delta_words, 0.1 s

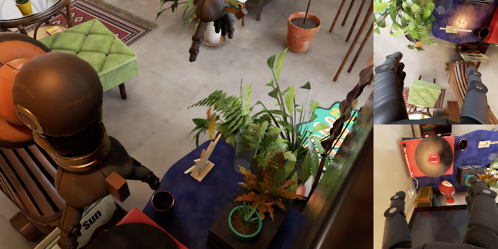R -116 432 205, 0 100 0, 62 0 79, 126, tips 0 -75 145, 23 74 147, 0 74 147, -23 74 147. L 61 519 741, 0 100 0, -62 0 -79, 126, tips 0 76 145, 23 -74 147, 0 -74 147, -23 -74 147. Camera 956, 0 76 65, 100 0 0

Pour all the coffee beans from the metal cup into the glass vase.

R down 19 L down 19
